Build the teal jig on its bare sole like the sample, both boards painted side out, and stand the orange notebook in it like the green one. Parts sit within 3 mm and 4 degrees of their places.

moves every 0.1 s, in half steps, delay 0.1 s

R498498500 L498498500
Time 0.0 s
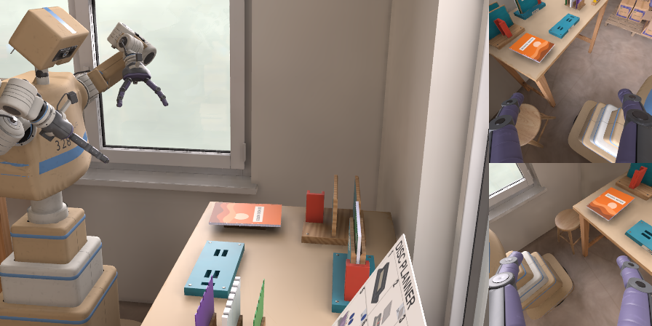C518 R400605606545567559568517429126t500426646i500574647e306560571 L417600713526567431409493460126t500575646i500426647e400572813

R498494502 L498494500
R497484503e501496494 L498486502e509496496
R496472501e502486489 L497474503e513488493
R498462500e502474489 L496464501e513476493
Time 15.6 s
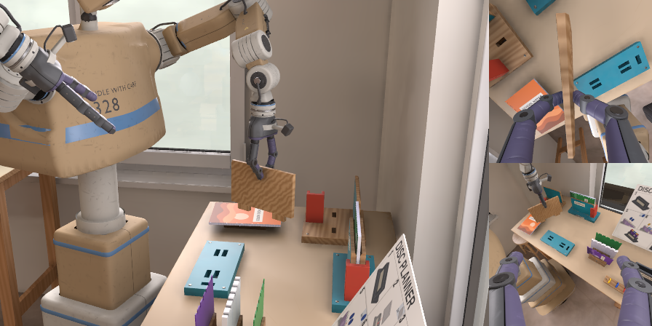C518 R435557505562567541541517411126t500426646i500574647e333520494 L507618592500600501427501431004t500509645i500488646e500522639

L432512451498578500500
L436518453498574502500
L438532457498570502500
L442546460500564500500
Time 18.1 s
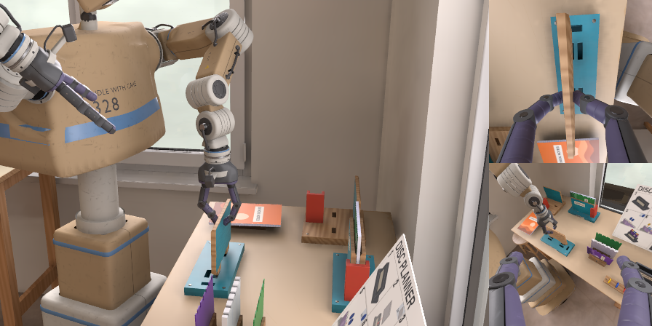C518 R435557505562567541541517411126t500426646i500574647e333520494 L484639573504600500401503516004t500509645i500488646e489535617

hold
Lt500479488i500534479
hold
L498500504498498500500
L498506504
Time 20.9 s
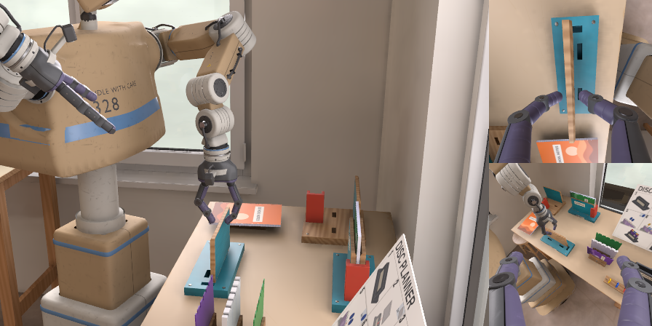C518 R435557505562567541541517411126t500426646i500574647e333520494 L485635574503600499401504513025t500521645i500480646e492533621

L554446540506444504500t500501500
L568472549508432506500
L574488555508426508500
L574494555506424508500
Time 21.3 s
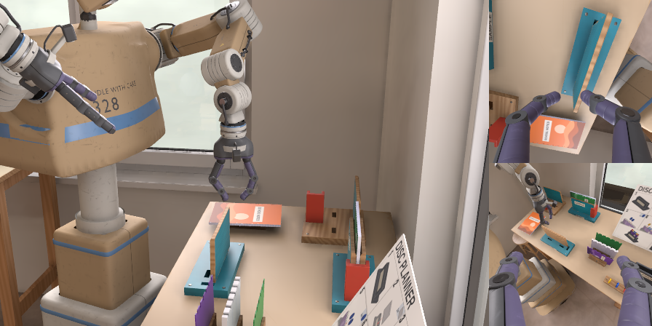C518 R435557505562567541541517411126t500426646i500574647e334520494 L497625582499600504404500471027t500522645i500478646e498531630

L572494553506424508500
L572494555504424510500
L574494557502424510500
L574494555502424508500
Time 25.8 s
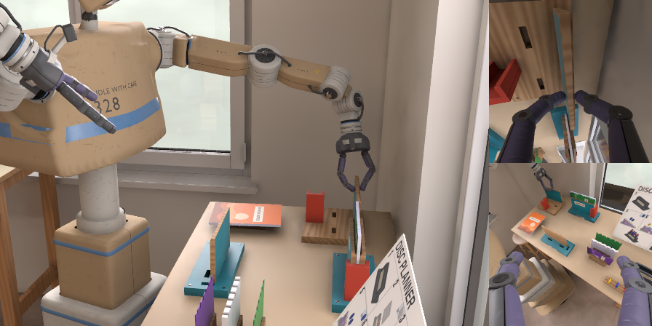C518 R435557505562567541541517411126t500426646i500574647e333520494 L576641633510593464597483485009t500513646i500487646e511562660

Lt500497499i500505498
L496496502t500489495i500518491
L496488502t500481489i500530482
L494476502t500478488i500533480
L494468502t500478488
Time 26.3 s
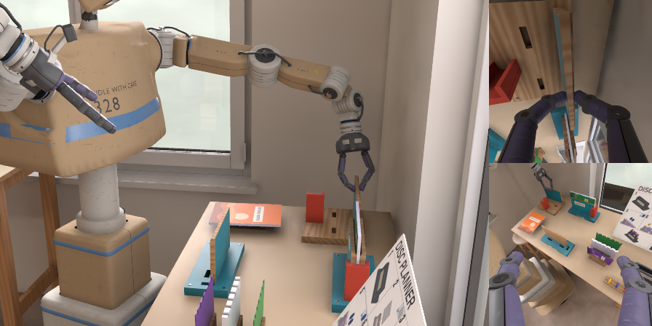C518 R435557505562567541541517411126t500426646i500574647e333520494 L576640633510593464597483485004t500511645i500490645e511560660

L496460502
L496446502
L494426502e500458502
L488400500
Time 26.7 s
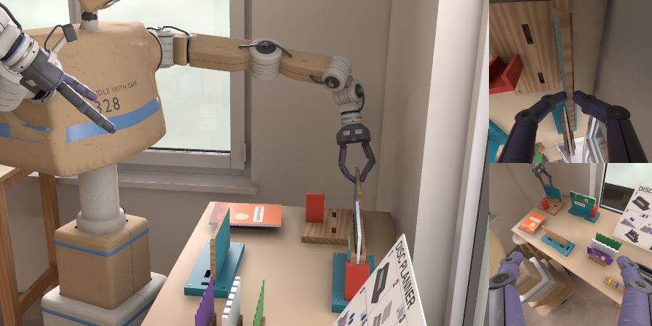C518 R435557505562567541541517411126t500426646i500574647e333520494 L577630633511593464597483485004t500510645i500490645e512553662

L480390495
L461410486498500502500e498442552
L445438480e497466582
L439448478e494478586
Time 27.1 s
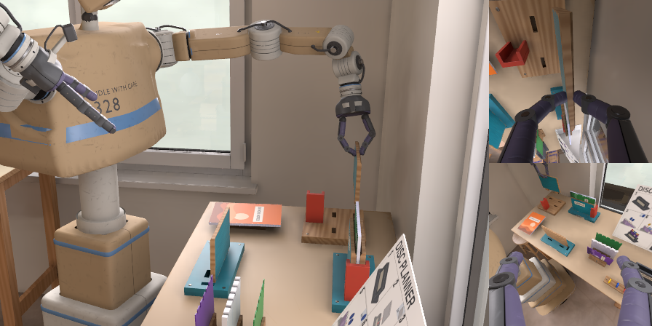C518 R435557505562567541541517411126t500426646i500574647e333520494 L572612631511593464597483485004t500510645i500490645e512542673

L427460471500502500500e491490568
L400472454500502500500e487488567
L380484445e486484553
L372492443e489484532
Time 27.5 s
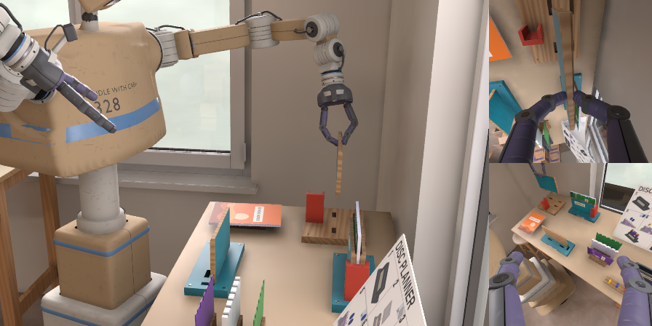C518 R435557505562567541541517411126t500426646i500574647e333520494 L555605623512593464597482485004t500510645i500490645e509539687

L372496443
L373496441
L373496441e505488474
L371496441e504474458
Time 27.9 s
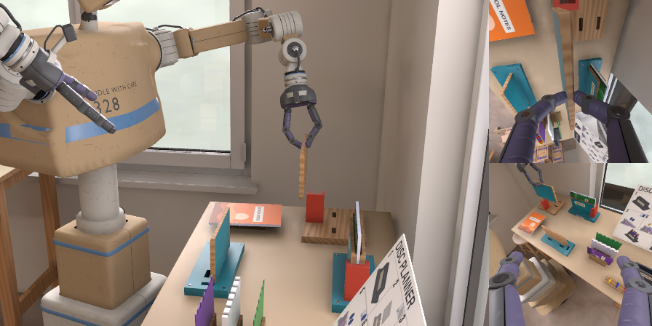C518 R435557505562567541541517411126t500426646i500574647e333520494 L530604611512593464597481485004t500510645i500490645e509537687

L374496443e506472442
L372496443e505474424
L376494445e500474410
L374496445e490460396
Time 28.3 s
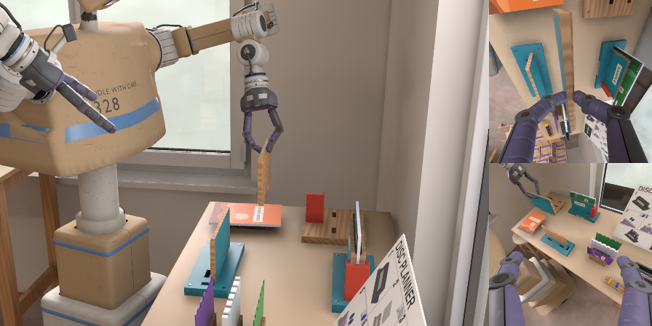C518 R435557505562567541541517411126t500426646i500574647e333520494 L505603599512593464597482485004t500510645i500490645e510531672

L374496443e477450385
L378498445e465458377
L398520448e465488383
L436556453
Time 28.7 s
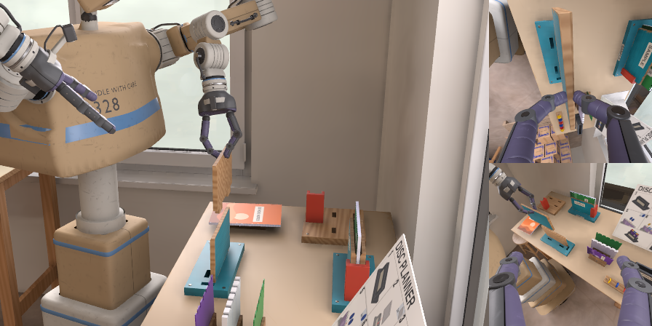C518 R435557505562567541541517411126t500426646i500574647e333520494 L479603586511593464597482484004t500510645i500490645e503523647

L472586457
L499598464
L513596473
L519580485
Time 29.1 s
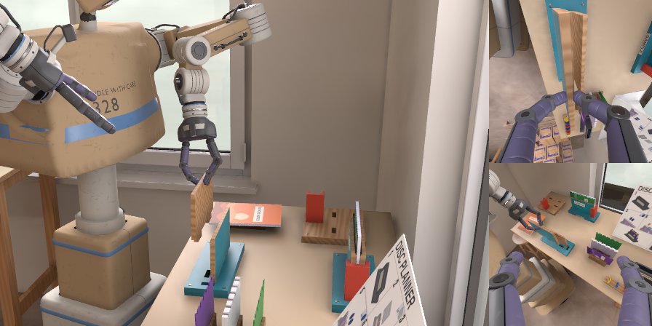C518 R435557505562567541541517411126t500426646i500574647e334520494 L474622577510593465597483484004t500510645i500490645e503538635

L520562493
L520542499
L514524501
hold
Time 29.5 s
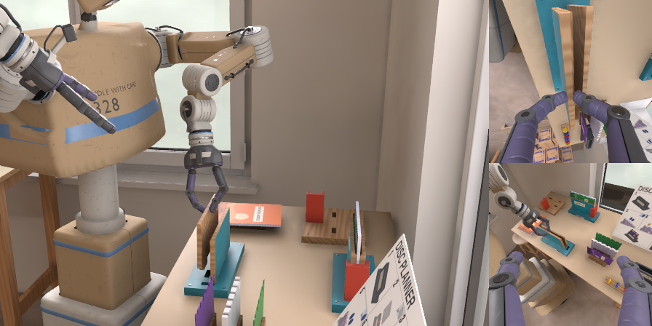C518 R435557505562567541541517411126t500426646i500574647e333520494 L478634575511593464597483484004t500510645i500490645e505547636

hold
hold
hold
hold
L502498504
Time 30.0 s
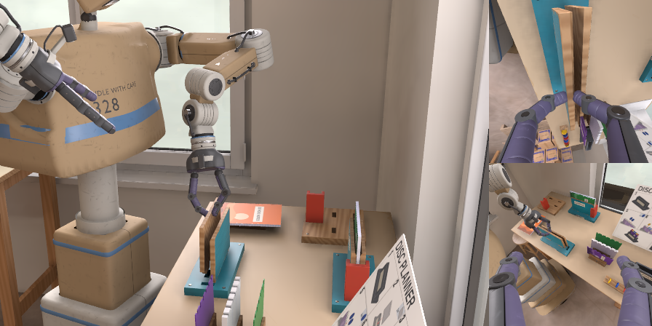C518 R435557505562567541541517411126t500426646i500574647e333520494 L478635575511593464597483484004t500510645i500490645e505548636

L504498504
L502496504
hold
hold
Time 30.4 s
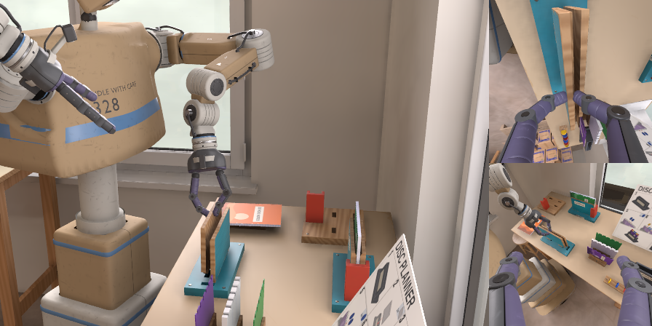C518 R435557505562567541541517411126t500426646i500574647e333520494 L479635575511593464597483484004t500510645i500490645e505548636

hold
L498500502500498498500
L498504502502498498500
L498508502502500498500
L498510502e498504492
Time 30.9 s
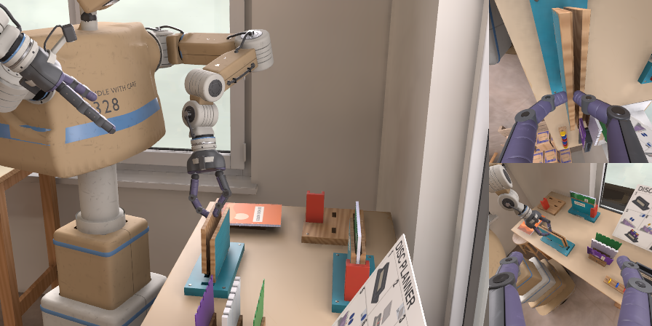C518 R435557505562567541541517411126t500426646i500574647e333520494 L479636575512593465597482485004t500510645i500490645e504548635

L498512502e498504494
L500512504
L498514504
L500516504
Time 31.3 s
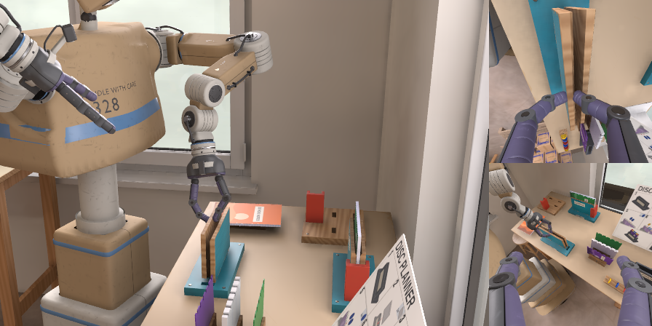C518 R435557505562567541541517411126t500426646i500574647e333520494 L479639575512593465597482485004t500510645i500490645e504550634

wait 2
L498498502
hold
Lt500483492i500525487
L496498504t500494498i500509497
L496496504t500501500i500499500
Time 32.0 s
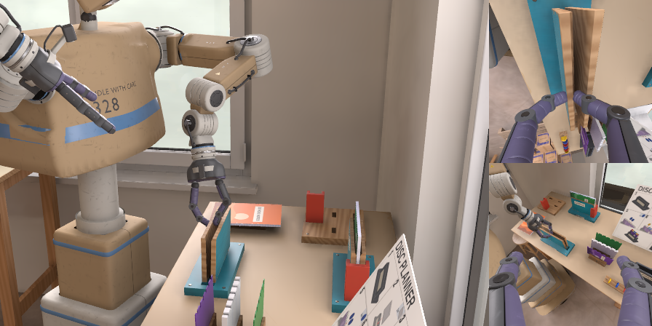C518 R435557505562567541541517411126t500426646i500574647e333520494 L479641575512593465597482485004t500511645i500490645e504551634

L496496504t500503500i500497500
L496496502
hold
Lt500501500i500499500
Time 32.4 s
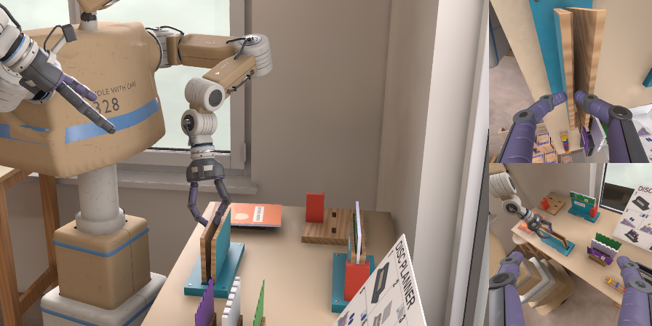C518 R435557505562567541541517411126t500426646i500574647e333520494 L478640575512593465597482485010t500514645i500487646e504551634

L498498504
hold
L498496504
L500486502
L500472502t500505500i500494500
L498450502t500518501i500481501
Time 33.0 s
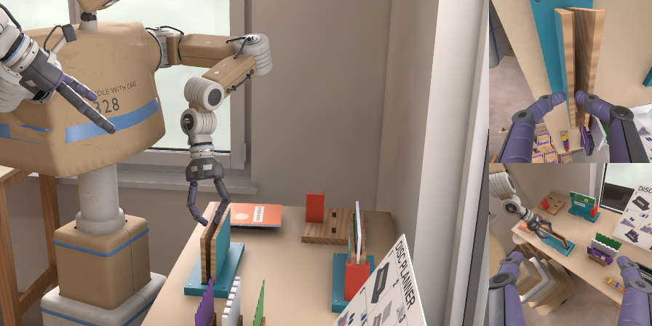C518 R435557505562567541541517411126t500426646i500574647e333520494 L478639575512593465597482485012t500514645i500486646e504549634

L502432506t500525501i500475501
L529426531500500502500
L558432558500500504500
L583462579500500508500i500495500
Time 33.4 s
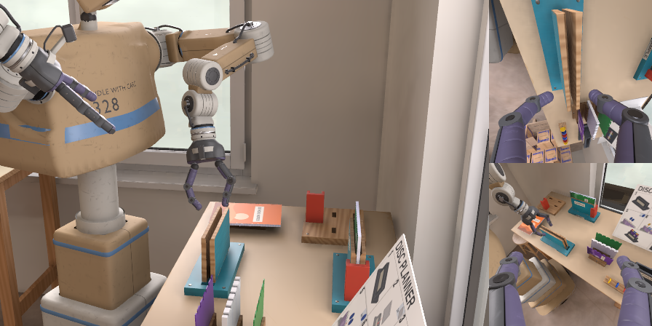C518 R434557504562567541541517411126t500426646i500574647e334520494 L482626579511593465597482485058t500538646i500464647e507539644

L598490592500500508500e532502641
L602506600502500508500e518510641
L604506600502500508500i500499500e504512634
L602506596500500508500e493518622
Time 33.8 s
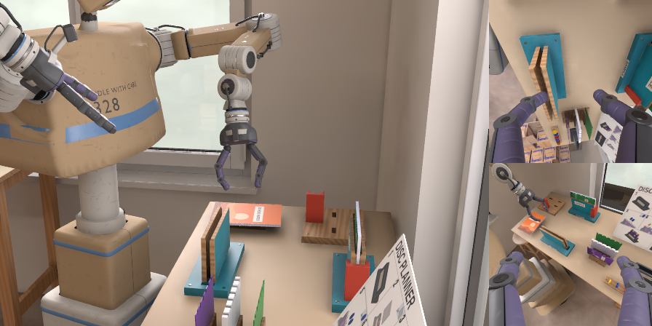C518 R435557505562567541541517411126t500426646i500574647e333520494 L502624598506594466598488485063t500540646i500461647e511541674

L604506598500500508500e486516607
L602508598502500508500e483508579
L602510598502500506500
L600512596500500506500
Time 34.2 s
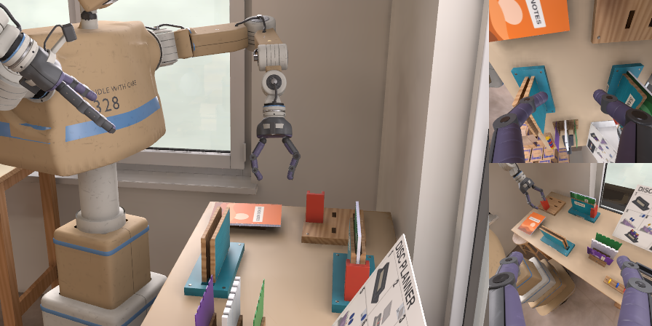C518 R435557505562567541541517411126t500426646i500574647e333520494 L524626618500594466599495485063t500540646i500460647e508543693

L598516594500500506500
L590528586502500506500
L577534573
L552534550
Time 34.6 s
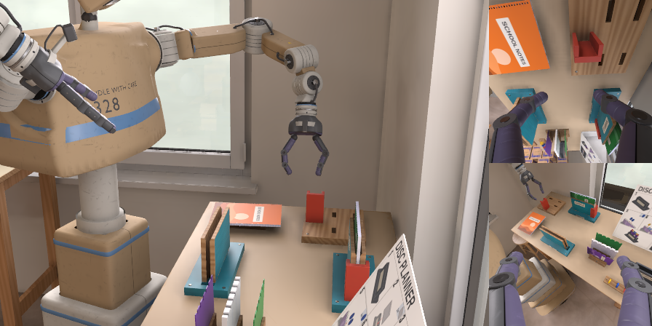C518 R435557505562567541541517411126t500426646i500574647e333520494 L543631637494594466599500484063t500540646i500460647e508546694

L529526529
L510514512
hold
L498498500500498500500
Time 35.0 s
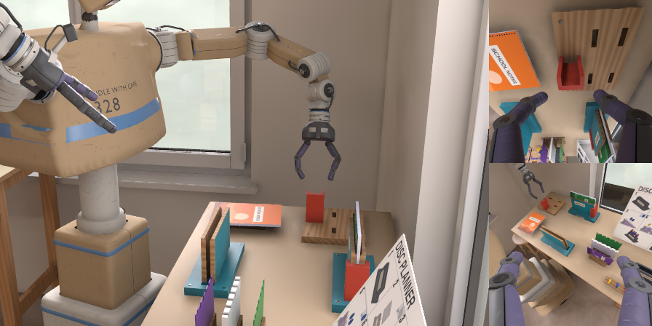C518 R435557505562567541541517411126t500426646i500574647e333520494 L549636642495594466599500484063t500540646i500460647e508548693

hold
hold
hold
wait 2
L496498500
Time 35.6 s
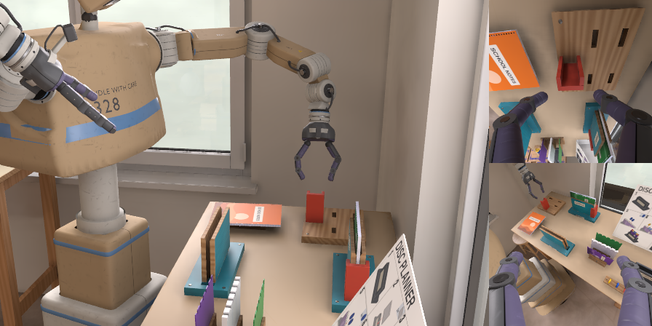C518 R435557505562567541541517411126t500426646i500574647e333520494 L549636642495594466599500485063t500540646i500460647e508548693

hold
hold
hold
L498508498
L498522494
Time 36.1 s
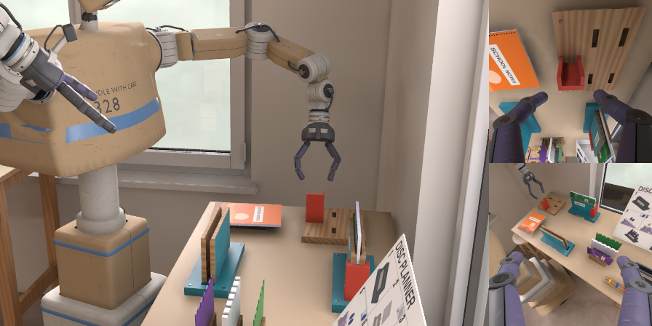C518 R435557505562567541541517411126t500426646i500574647e333520494 L549636642495594466599500485063t500540646i500460647e508549693

L496538490
L495550486t500495500i500505500
L496544488
L496532490t500495500i500505500
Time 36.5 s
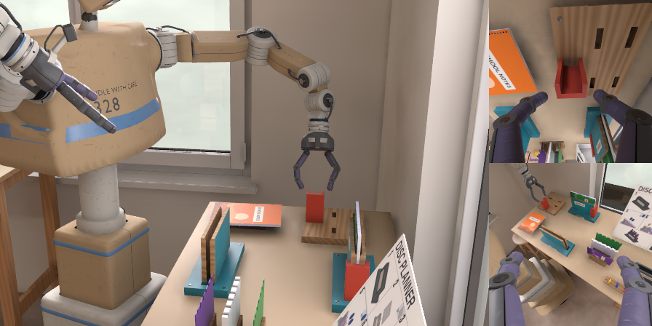C518 R435557505562567541541517411126t500426646i500574647e333520494 L548645639495594466599500485059t500538646i500462647e509554689

L496524492t500495500i500505500
L498520494t500495500i500505500
Lt500494500i500505500
L498502500t500494500i500506500
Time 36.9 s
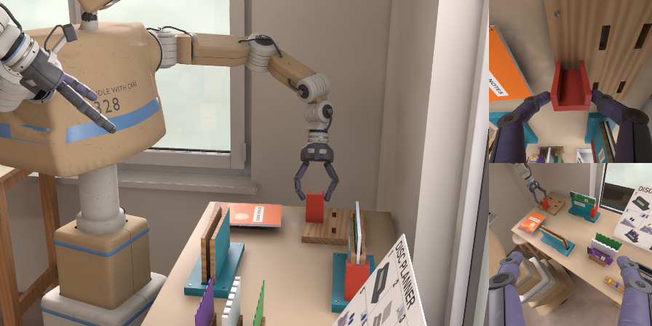C518 R435557505562567541541517411126t500426646i500574647e333520494 L548650638495594466599500485048t500532646i500468647e510557687

Lt500499499i500502499
Lt500490497i500516496
Lt500480494i500529490
Lt500473491i500537485
L498494500
L498486500i500537485
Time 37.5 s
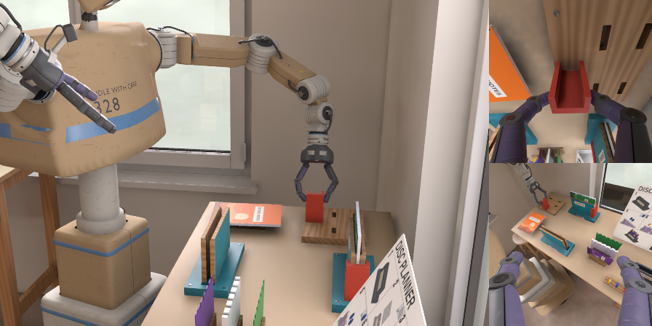C518 R435557505562567541541517411126t500426646i500574647e333520494 L548650638495594466599500485042t500529646i500470646e510557687

L498476502
L498470502
L498462502
L498444502e498464506
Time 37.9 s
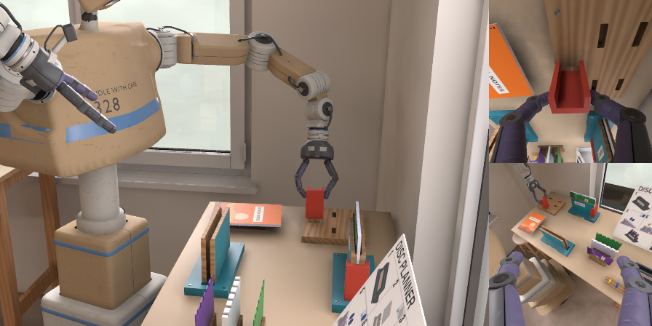C518 R435557505562567541541517411126t500426646i500574647e333520494 L548646638495594466599500485042t500529646i500470646e510554689

L496426498
L490402490
L479388479
L456402450
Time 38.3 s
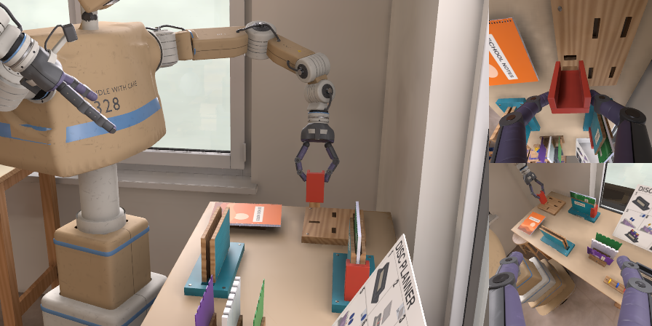C518 R435557505562567541541517411126t500426646i500574647e333520494 L547629636496594466599499485042t500529646i500470646e508543692

L433430421
L420460403
L412478394500502502500e512488449
L410490394e513492437
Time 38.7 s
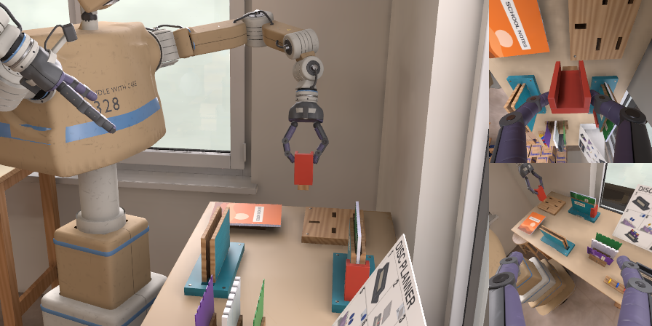C518 R435557505562567541541517411126t500426646i500574647e333520494 L534616619496594467599499485042t500529646i500470646e509539687

L412492398e511494429
L412494396e509494418
L414494397
L414494397
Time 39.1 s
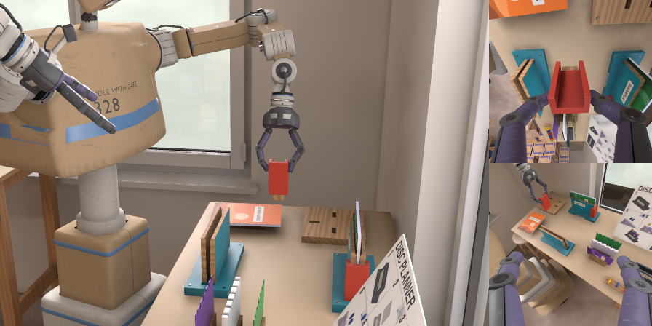C518 R435557505562567541541517411126t500426646i500574647e333520494 L516615597495594467599500485042t500529646i500470646e511537670

L410496398
L412494398
L414494397
L414494399
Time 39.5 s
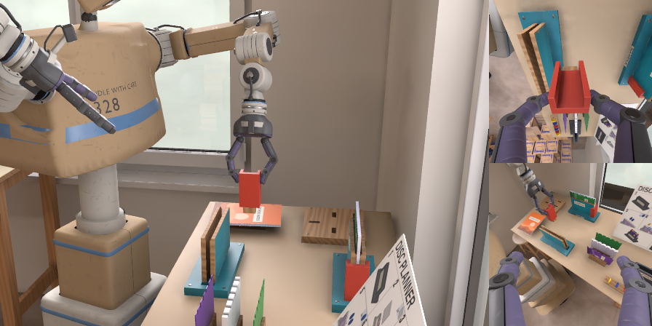C518 R435557505562567541541517411126t500426646i500574647e333520494 L498615575495594467599500485042t500529646i500470646e508537647

L414496399e449496388
L422504411
L435512427
L460522456
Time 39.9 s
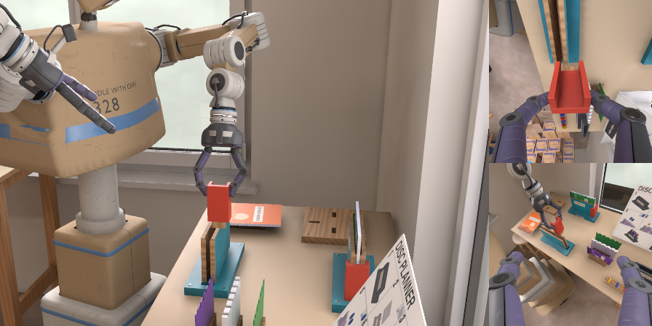C518 R435557505562567541541517411126t500426646i500574647e333520494 L481616554494594467599500485042t500529646i500470646e498538626

L483526483
L498516498
hold
hold
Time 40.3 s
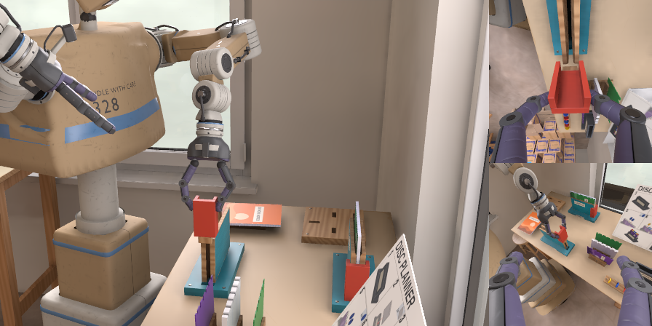C518 R435557505562567541541517411126t500426646i500574647e334520494 L478620549494594467599500485042t500529646i500470646e496540623

L498498504
hold
L500502506
L502506508
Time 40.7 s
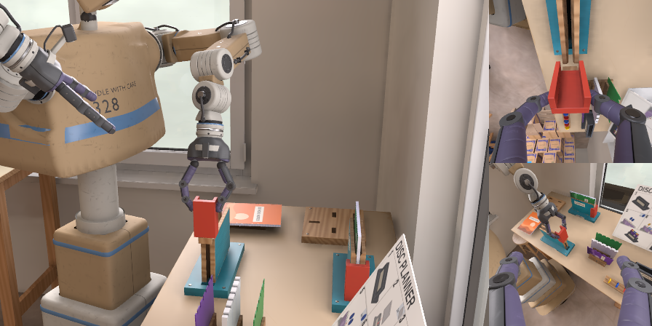C518 R435557505562567541541517411126t500426646i500574647e333520494 L478620549495594467599500485042t500529646i500470646e496541623

L502512508
L500516506
L498518504
L498516502
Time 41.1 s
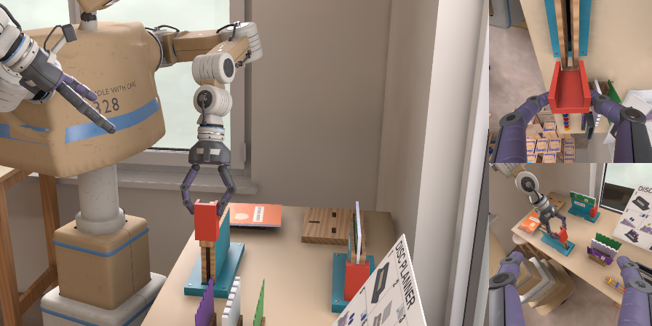C518 R435557505562567541541517411126t500426646i500574647e333520494 L478624550494594467599500485042t500529646i500470646e497543624

L498508502
hold
hold
hold
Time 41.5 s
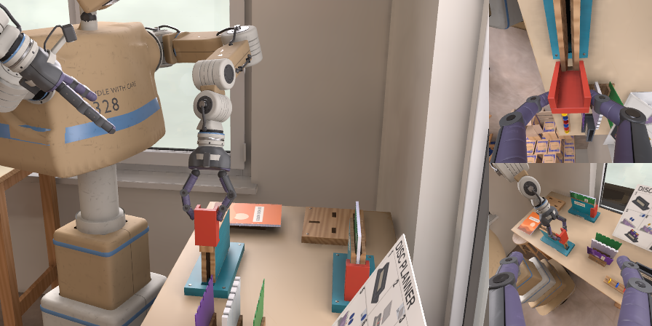C518 R435557505562567541541517411126t500426646i500574647e333520494 L478626550495594467599500485042t500529646i500470646e497544623

hold
L500498504
L500498506
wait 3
L498512504
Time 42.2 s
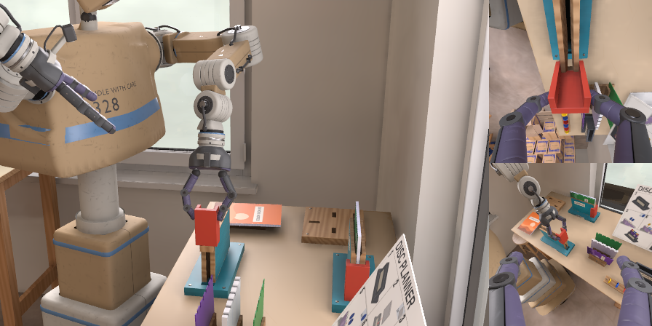C518 R435557505562567541541517411126t500426646i500574647e333520494 L478626550495594467599500485042t500529646i500470646e497544624

L500530504
L500556504498498500500
L500574504
L500570506
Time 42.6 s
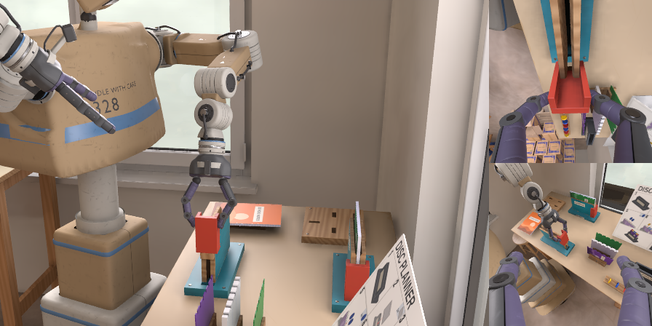C518 R435557505562567541541517411126t500426646i500574647e333520494 L478634550495594466599500485042t500529646i500470646e497552623

L498554506
L498536506
L498526506500500500500
L500518504
